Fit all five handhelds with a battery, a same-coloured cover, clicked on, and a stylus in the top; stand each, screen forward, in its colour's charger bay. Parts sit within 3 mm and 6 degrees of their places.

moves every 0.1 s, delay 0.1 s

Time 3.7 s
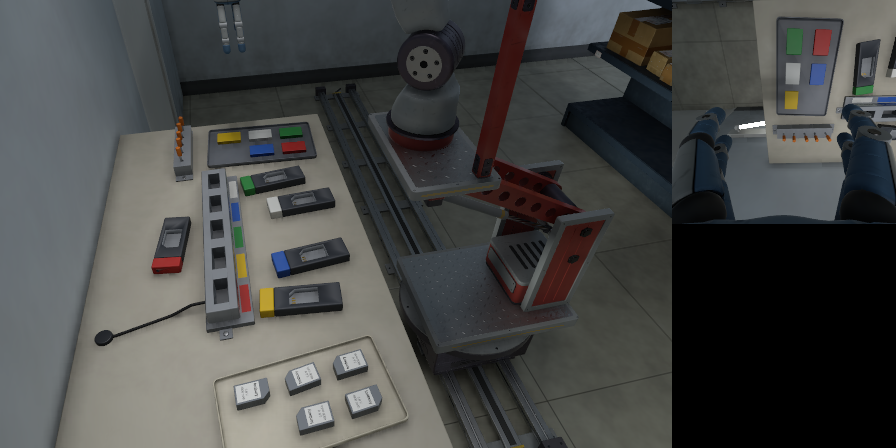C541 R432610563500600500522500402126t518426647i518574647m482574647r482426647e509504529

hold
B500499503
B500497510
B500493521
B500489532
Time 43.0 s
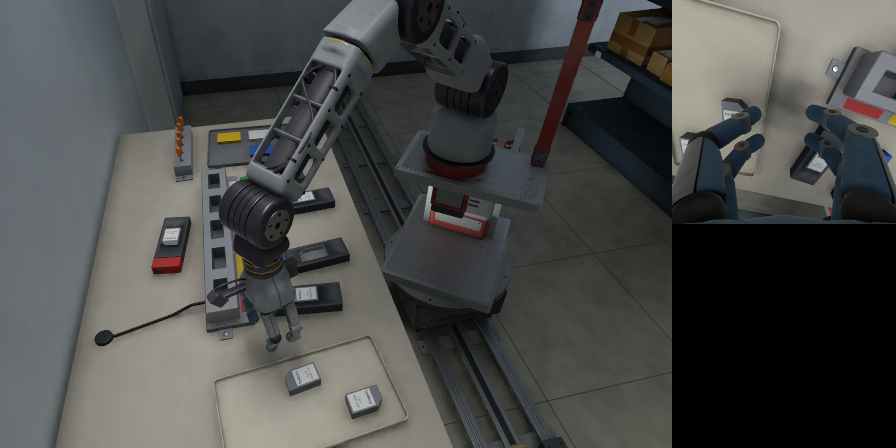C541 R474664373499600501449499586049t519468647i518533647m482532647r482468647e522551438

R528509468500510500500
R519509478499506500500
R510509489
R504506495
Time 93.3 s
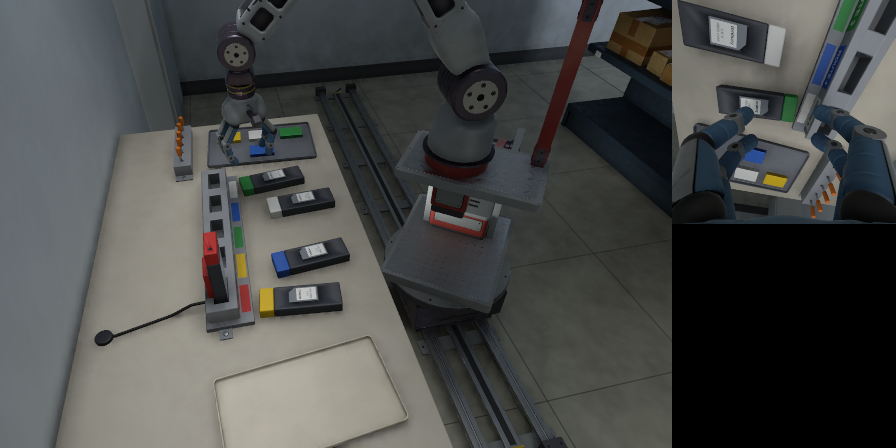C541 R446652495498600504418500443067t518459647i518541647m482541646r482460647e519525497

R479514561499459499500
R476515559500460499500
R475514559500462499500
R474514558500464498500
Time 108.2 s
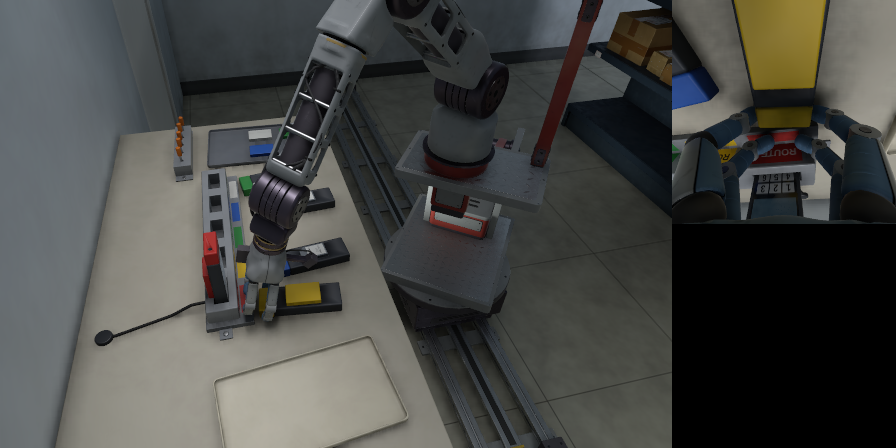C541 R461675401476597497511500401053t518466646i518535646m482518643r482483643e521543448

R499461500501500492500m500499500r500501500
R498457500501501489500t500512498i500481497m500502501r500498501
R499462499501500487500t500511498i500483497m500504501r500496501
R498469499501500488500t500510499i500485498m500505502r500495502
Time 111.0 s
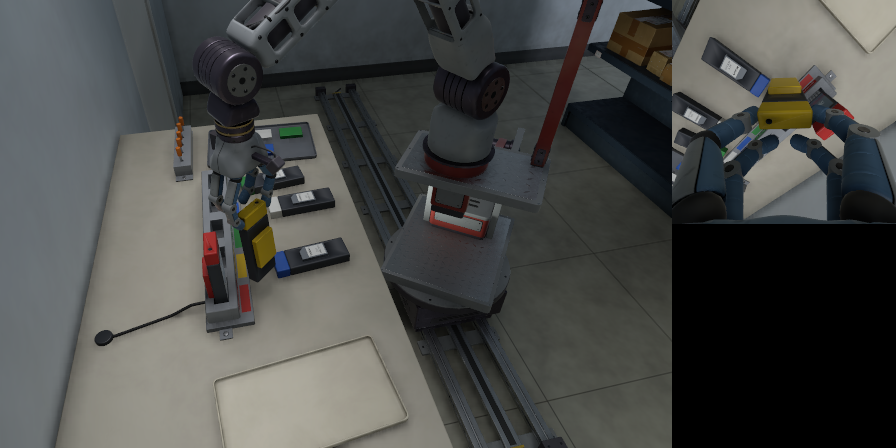C541 R458630415497600502440500420053t518467647i518536647m482516644r482484644e528527467

R497496512502540501500t500512497i500481496m500499499r500501499
R496495512502540501500t500517496i500474493m500490497r500510497
R495496510502540501500t500524493i500464489m500480493r500520493
R494496510502540501500t500525492i500463488m500482493r500518493
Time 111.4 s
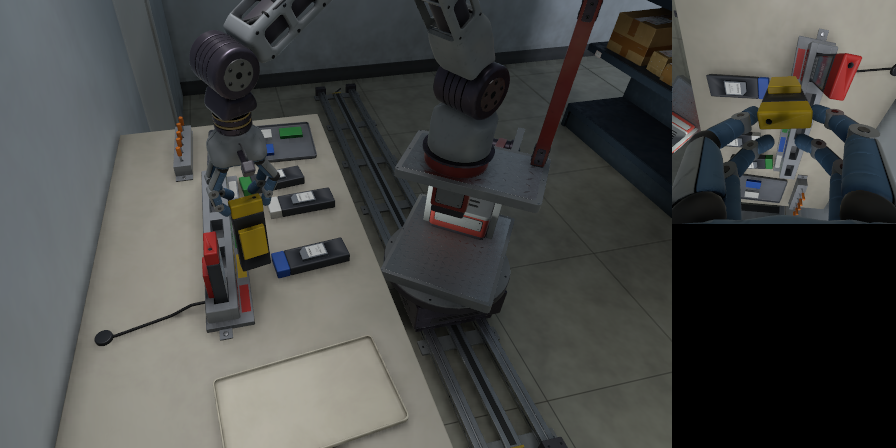C541 R457629420498600507406500467053t518467647i518536647m482518644r482482644e527527468

R492496509502540500500t500523493i500467490m500492497r500508497
R491496508502540499500t500518495i500473493m500504502r500496502
R490495506502540499500t500514497i500479495m500509504r500491504
R488495504502540499500t500512498i500483497m500512504r500488504
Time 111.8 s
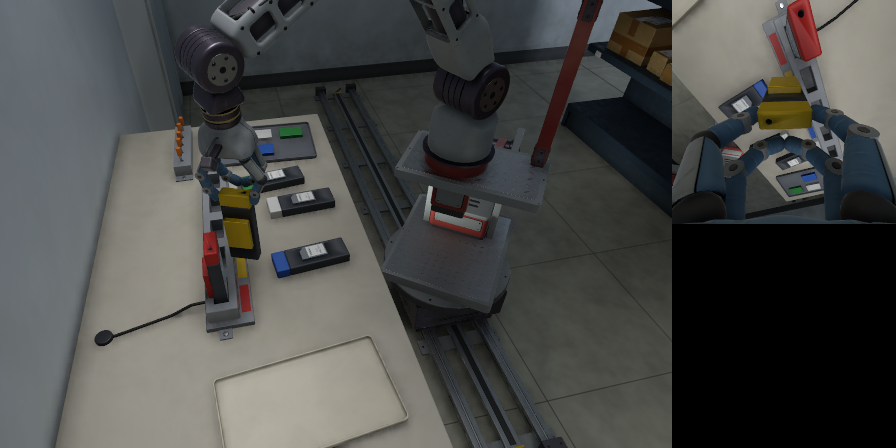C541 R454628424503599510403500524052t518467647i518535647m482507640r482493640e524529469

R487495501502540499500t500510498i500486497m500512503r500488503
R486497499502540499500t500509498i500486498m500509502r500491502
R485497498502538499500t500512498i500483497m500502501r500498501
R485499497501536499500t500516496i500476494m500493498r500507498
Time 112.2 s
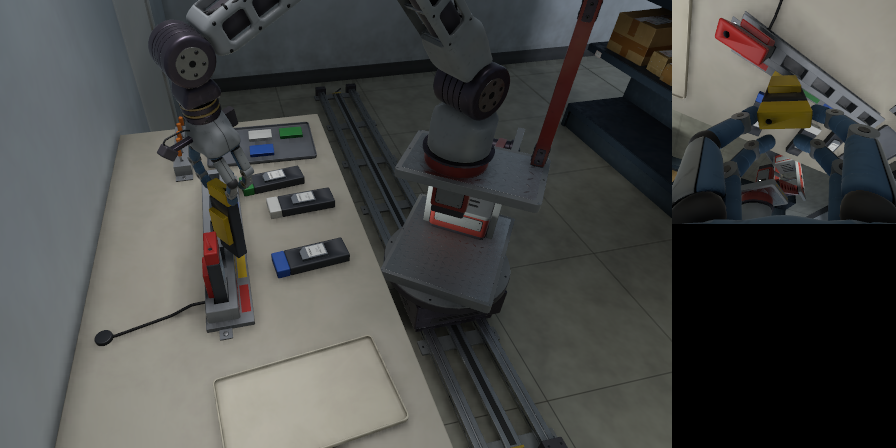C541 R449626425510599510432500574053t518467647i518536647m482520644r482480645e518533468

R487501498501530499500t500523494i500466490m500483494r500517494
R490502499501523499500t500524493i500465489m500483493r500517493
R493505499500515499500t500522494i500468491m500492497r500508497
R495506499500509500500t500517496i500474494m500504502r500496502
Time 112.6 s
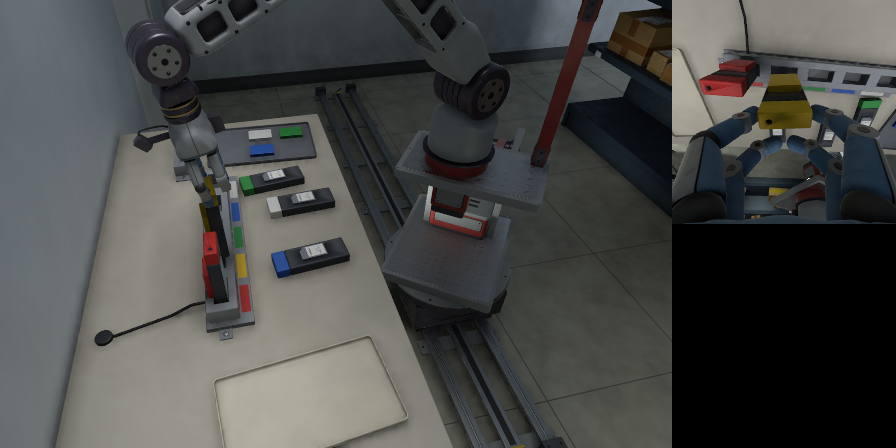C541 R444627424516599506471499596052t518468647i518535647m482508640r482493640e512537467

R497506499500504500500t500514497i500479496m500510504r500490504
R499505499t500511498i500483497m500512504r500488504
Rt500509498i500486497m500511503r500489503
R500500500m500507502
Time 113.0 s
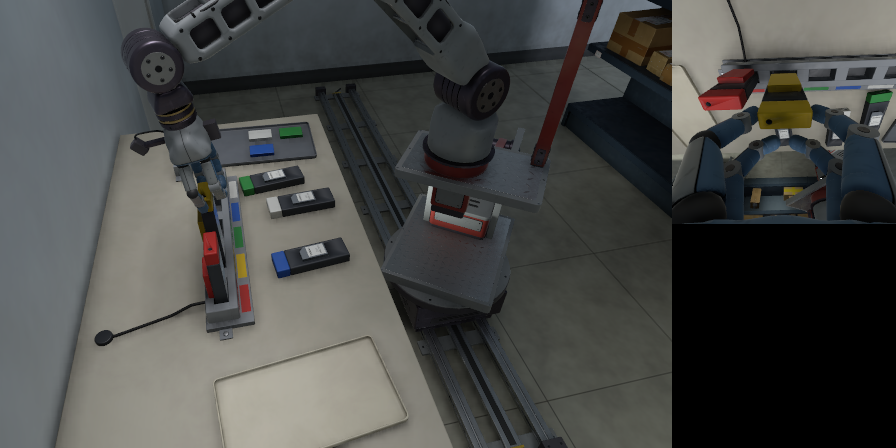C541 R442629423517599504479499598053t518467647i518536648m482515643r482486643e510539467

Rt500512497i499481496m500501500r500499500
Rt500517496i499474494m500492498r500508498
Rt500523493i499466489m500483493r500517493
R499501500t500523493i499465489m500484494r500516494
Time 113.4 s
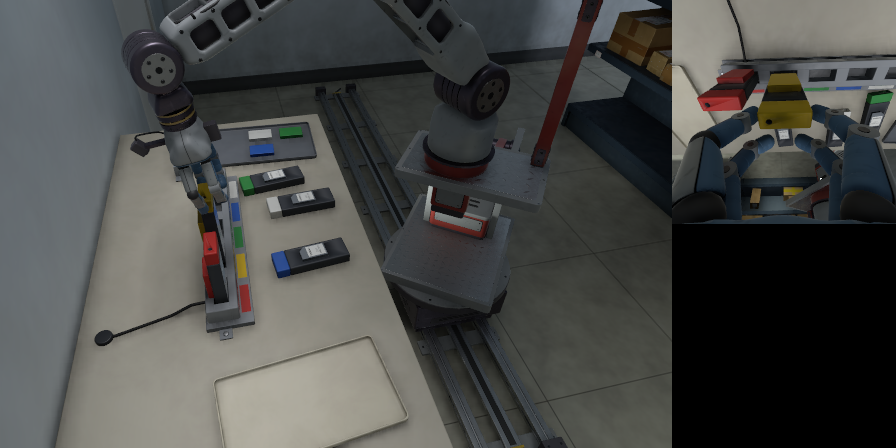C541 R442630423517599504479499598053t518467647i518536647m482519644r482482644e510539467

R497503500t500521494i499469491m500493497r500507497
R497505499t500517496i499474494m500505503r500495503
R498505499t500514497i499480495m500510504r500490504
R499507500t500511498i499483497m500512504r500488504
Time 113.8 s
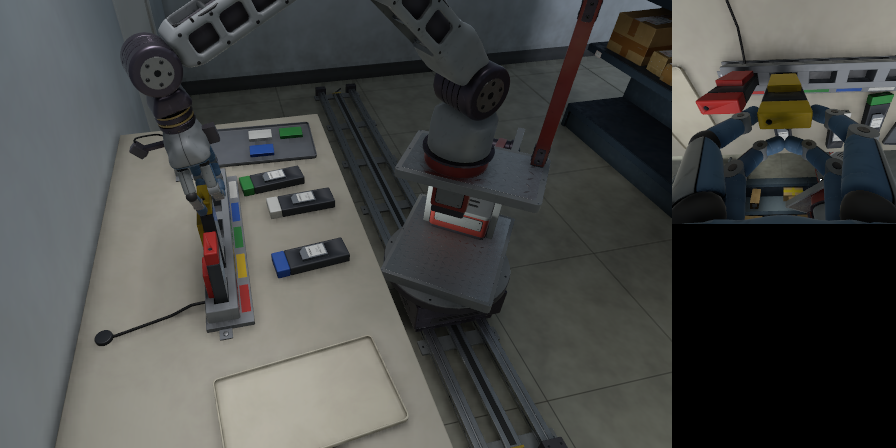C541 R442631423517599504479499598052t518468647i518535647m482508640r482493640e509540466

R500509501t500509498i499486497m500511503r500489503
R502512501i499485497
R504516500t500514497i499479495m500498499r500502499
R503516500t500519495i499472492m500488496r500512496
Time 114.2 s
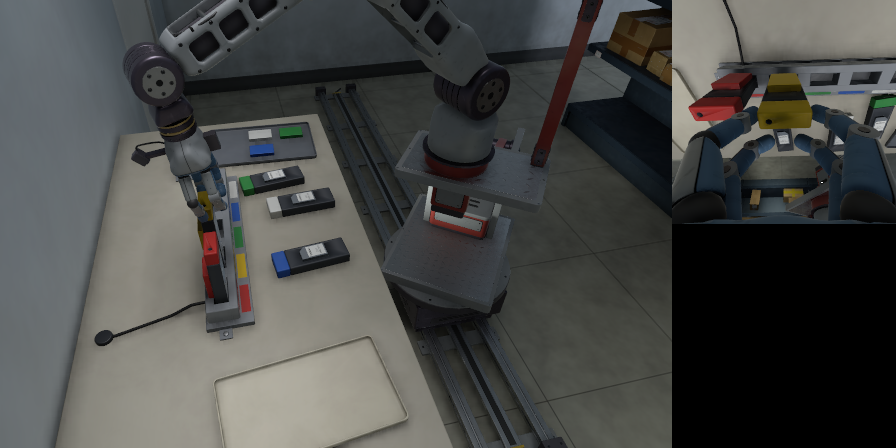C541 R442635423517599504479499598053t518467647i518536647m482521645r482480645e509541466

R501512500t500526492i499463488m500480492r500520492
R500507500t500525493i499465489m500485495r500515495
Rt500522494i499468491m500496499r500504499
Rt500517496i499474494m500506503r500494503
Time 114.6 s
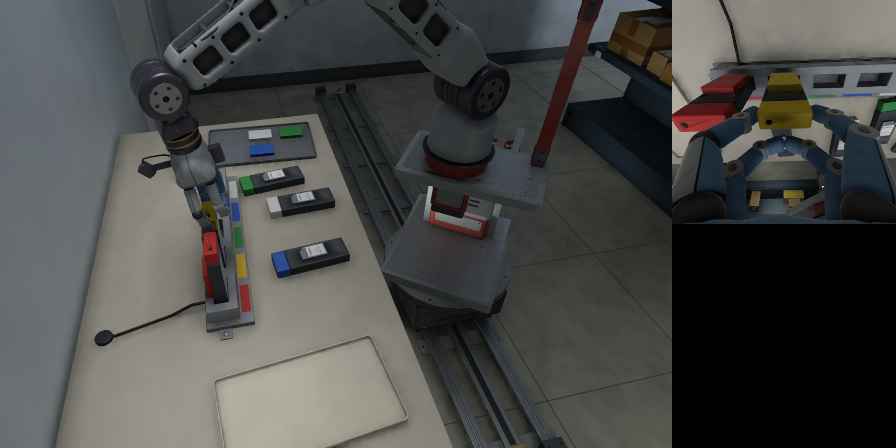C541 R442640423516599504479499598052t518468647i518535647m482506640r482494640e508542465

Rt500513497i499479496m500510504r500490504
R500501500t500510498i499484497m500510503r500490503
Rt500505499i500492499m500501500r500499500
R500500500t500501500i500499500m500493497r500507497
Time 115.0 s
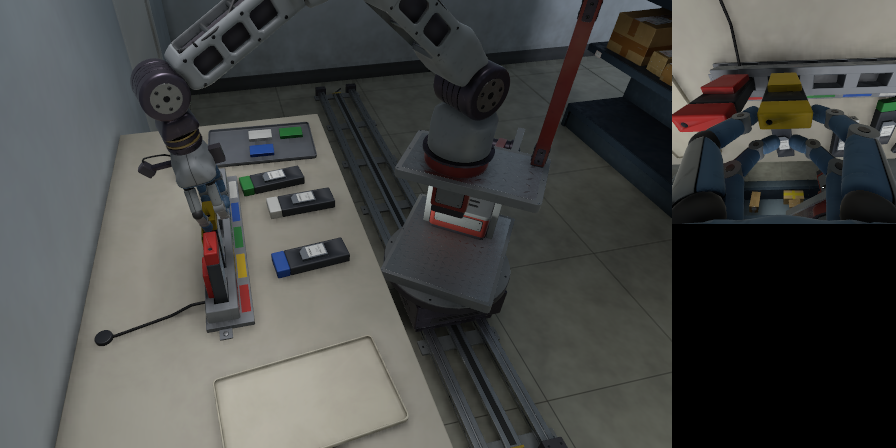C541 R442640423516599504479499598053t518467647i518536647m482515643r482486643e508542465

Rt500499500i500499500m500493497r500507497
Ri500499500
Rt500499500i500500499m500500499r500500499
Rt500498500i500501500m500502500r500498500
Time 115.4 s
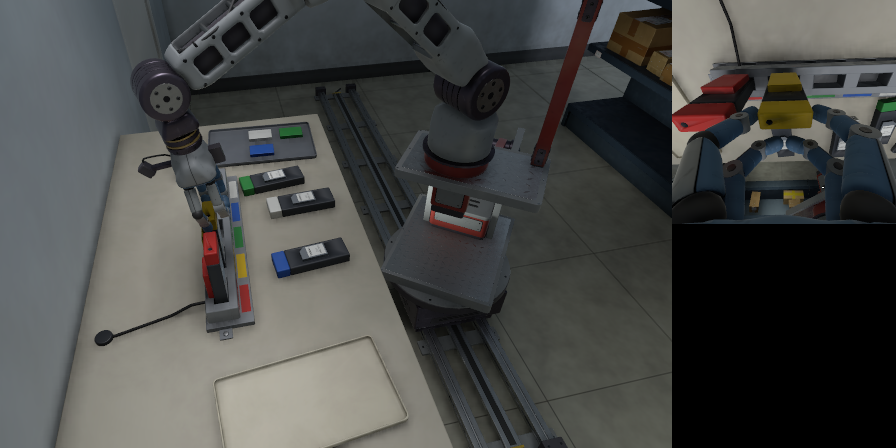C541 R442640423516599504479499598057t518466647i518538647m482509640r482491641e508542465

Rt500494500i500505500m500508502r500492502
Rt500492500i500509500m500519505r500481505
R500494501t500492499i500509499m500526505r500474505
R500486501i500505500m500523504r500477504
R502482510500494500500t500499500i500501500r500485502
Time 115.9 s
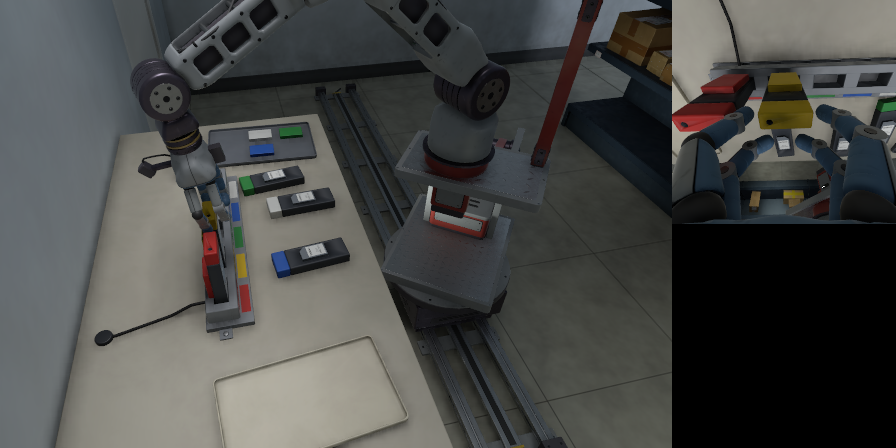C541 R442640424516599504479499598072t518458647i518545647m482525645r482475645e508542465

R505484524499486501500t500502500i500498500m500507500
R508494542499477501500t500503500i500497500r500496500
R510505555499470501500i500497500m500502500
R511514561499464502500i500497500
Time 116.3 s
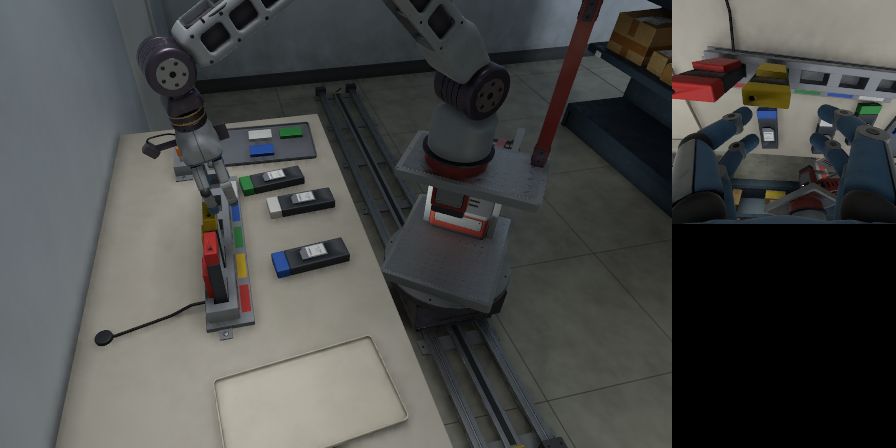C541 R444634433514599506461500592072t518458646i518546647m482540646r482460647e512535471

R512514563499461502500i500497500
R512516563499458501500i500497500
R512516562498456501500
R512515561498455501500
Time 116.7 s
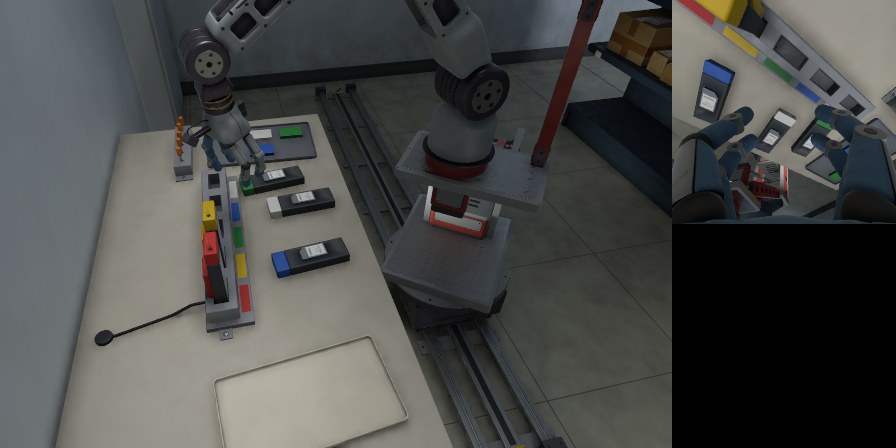C541 R448640460507599510418500558068t518459646i518542647m482541646r482459647e519527483

R511515559498455501500
R510515558498455500500
R511514558498455500500
R511514558498456499500
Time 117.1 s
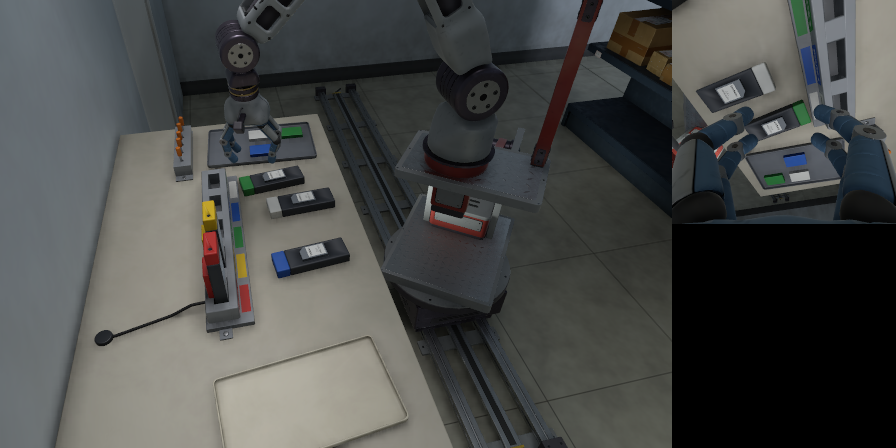C541 R453646485500600508400500496067t518459646i518541647m482541646r482459647e524522494

R510514556498456499500
R509515556499456499500
R510514557499457499500
R511515559499457498500
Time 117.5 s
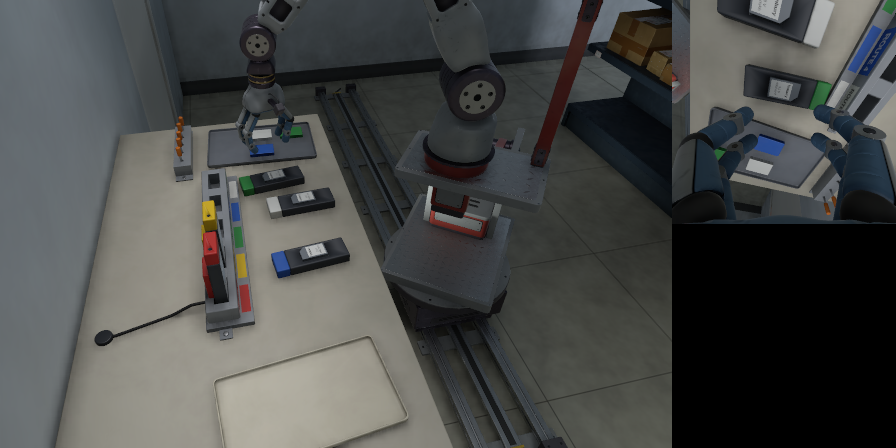C541 R457652509496600504422500437067t518459646i518541647m482541646r482459647e525521505

R510515562499457498500
R511516563500459498500
R511517562500461498500
R510517559501465498500
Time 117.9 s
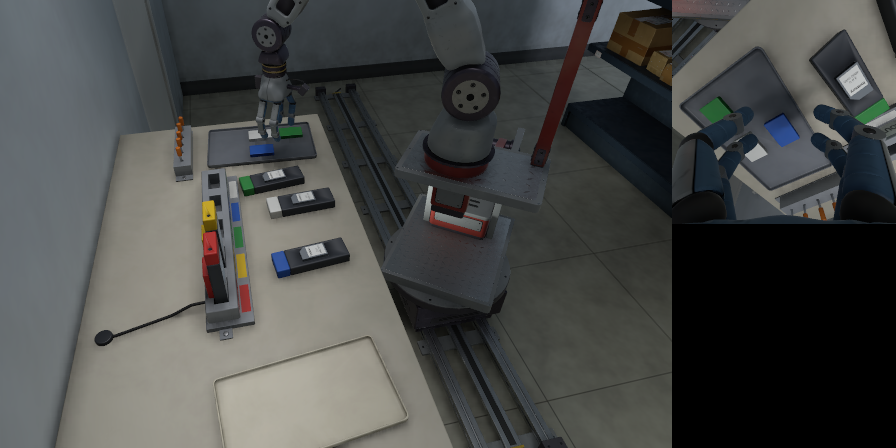C541 R461659535498600500471499404067t518459646i518541647m482541646r482459647e522524519

R509518553501471498500
R507517542501480499500
R505516529501489499500
R503513517501495500500
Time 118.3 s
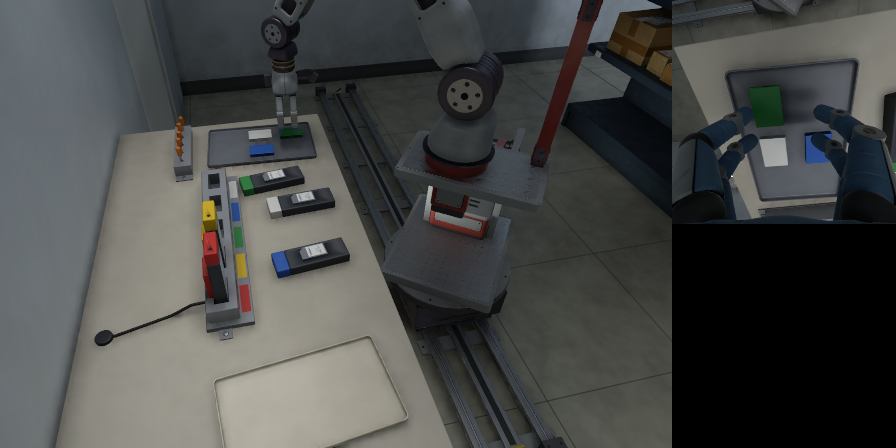C541 R465667558500600500514499401067t518459646i518541647m482541646r482459647e517530533

R501510508
R500505503
hold
hold
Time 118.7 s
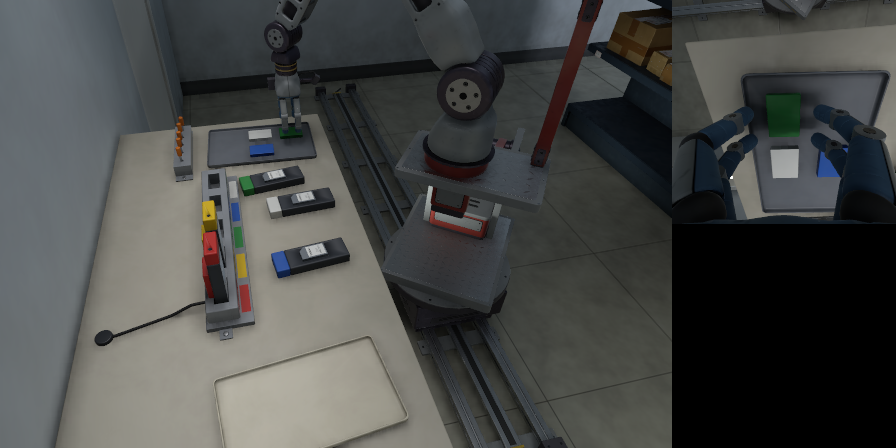C541 R465671562500600500517500401067t518459646i518541647m482541646r482459647e516532535

hold
R500510499
R499518499
R499520499
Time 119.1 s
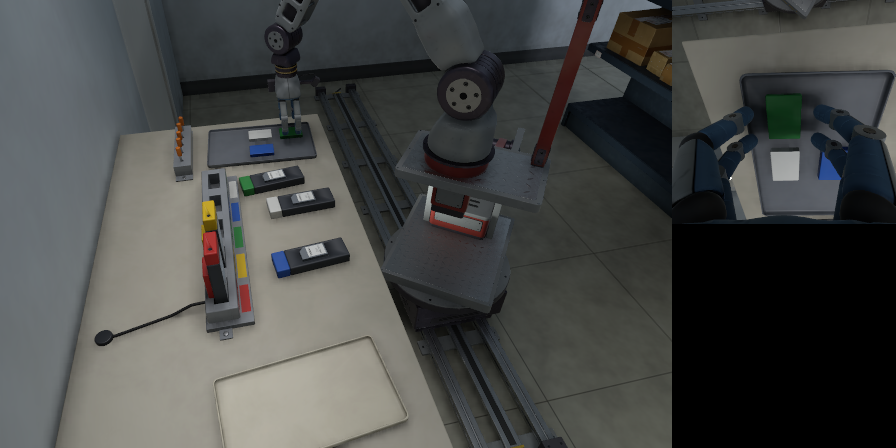C541 R465673561500600500517500401067t518459646i518541647m482541646r482459647e515532535

R499514500
R500508500
hold
hold
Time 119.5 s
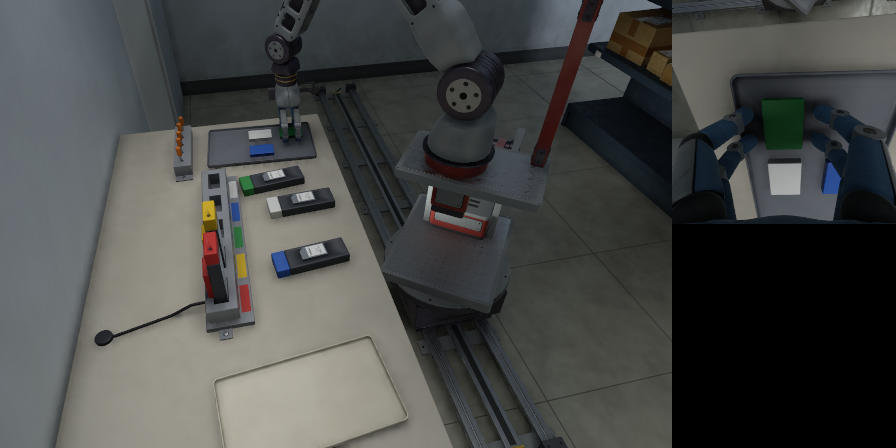C541 R465678561500600500517500401067t518459646i518541647m482541646r482459647e511536537

Rt500504500i500497500m500496500r500504500
Rt500505500i500495500m500495500r500505500
Rt500505500m500495500
Rt500505500i500495500m500495500r500505500
Rt500505500i500495500m500495500r500505500
Rt500505500i500495500m500495500r500505500
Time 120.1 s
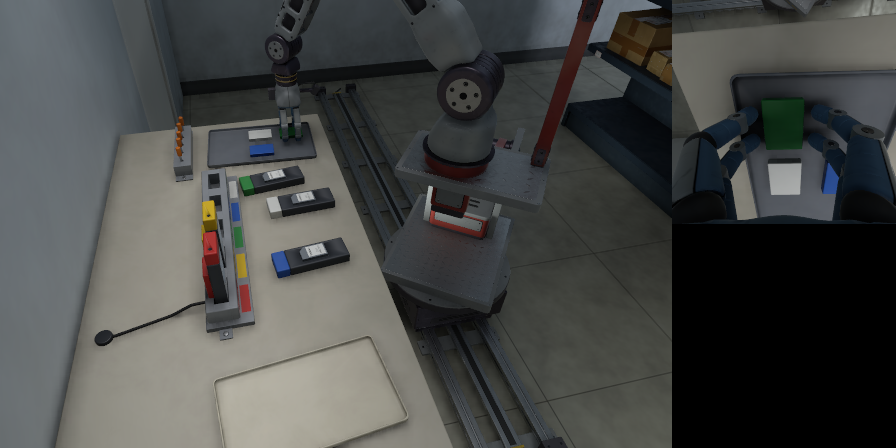C541 R465678561500600500517500401058t518464646i518538647m482536646r482463647e511536537

Rt500505500i500495500m500495500r500505500
Rt500505500i500495500m500495500r500505500
Rt500505500i500495500m500495500r500505500
Rt500505500i500495500m500495500r500505500
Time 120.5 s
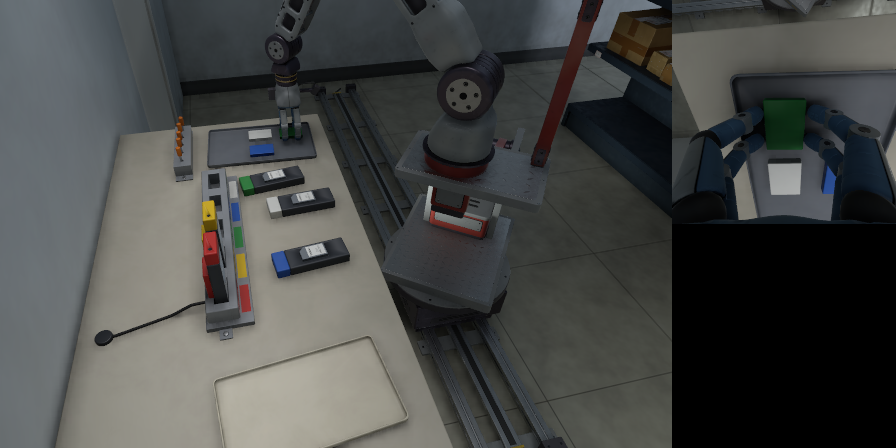C541 R465678561500600500517500401047t518471646i518534647m482532646r482468647e511536537

Rt500499500i500499500m500500501r500505500
Rt500504499i500494499m500494499r500505499
Rt500511497i500483496m500484496r500515496
Rt500518494i500474492m500474491r500524492
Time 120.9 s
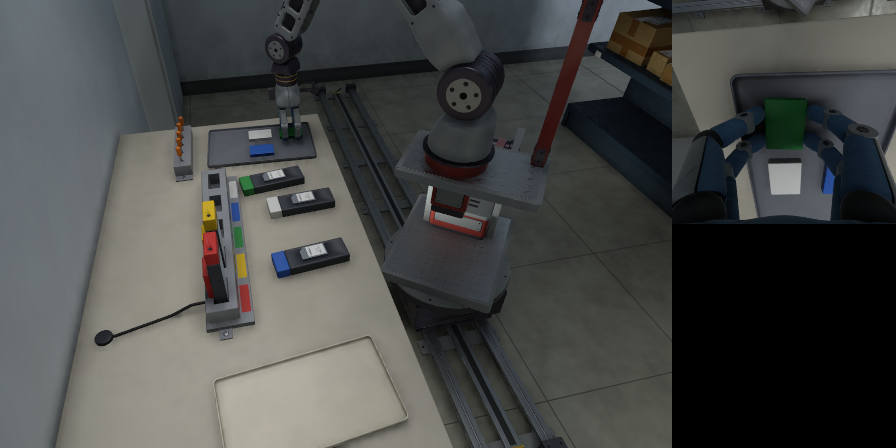C541 R465678561500600500517500401045t518472647i518533647m482531647r482470647e511536537

R500498498t500519493i500472491m500472490r500526491
R499492493i500473492m500473491
R497486480i500474492
R495484462500498500500
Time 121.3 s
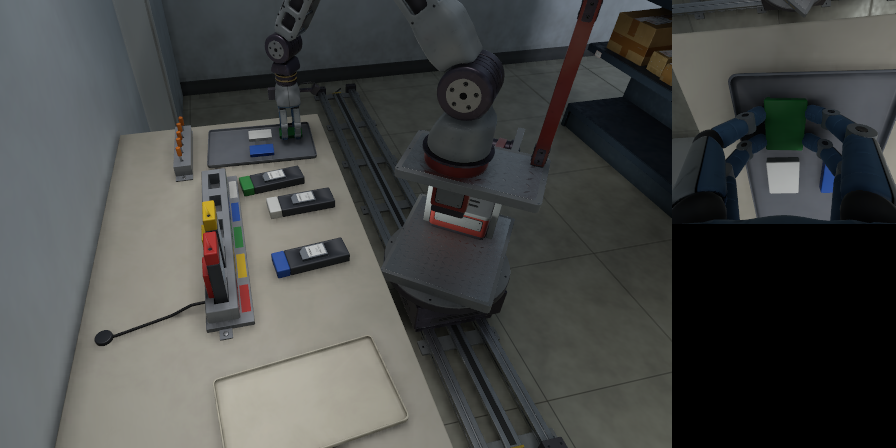C541 R465677560500600500517500401041t518474646i518531646m482529646r482472646e512535536

R494485447500496500500t500518494
R494487439500495500500
R493489436499494500500
R492490435499493500500
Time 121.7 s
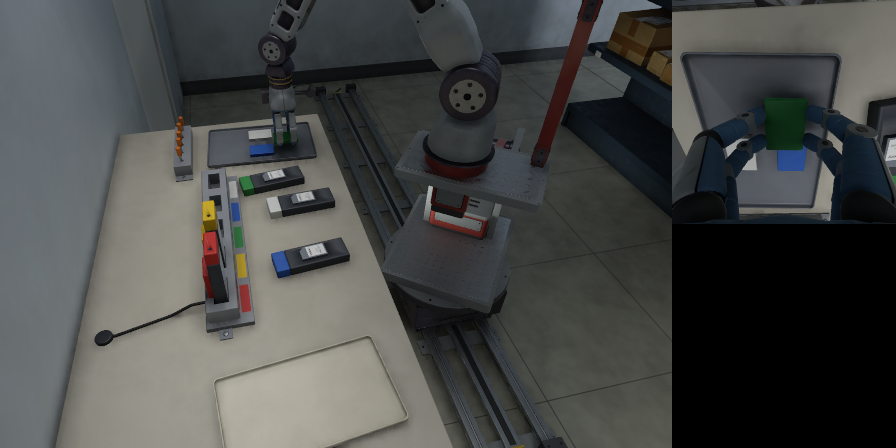C541 R463670540500600501521501402041t518474646i518531646m482529646r482472646e514529523

R493492437499493500500
R493496439499493500500
R494499448499495500500
R495503461
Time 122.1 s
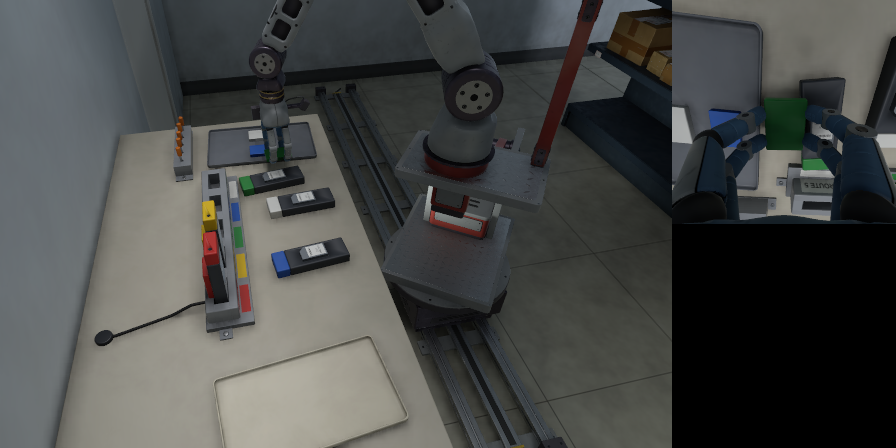C541 R460667514500600500531500405041t518474646i518531646m482529646r482472646e515527509

R497506477500499500500
R498507489
R499505496
R500503499499500500500
